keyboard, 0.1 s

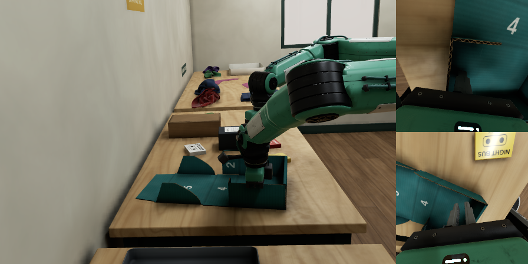R 197 398 1244, 0 100 -1, 93 0 36, 14. L 148 501 1056, 5 99 16, 24 -17 96, 0. Base. Camera 1316, -1 26 96, 100 5 0

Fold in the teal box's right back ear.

R> a15 w11 q8 x5 L> z4
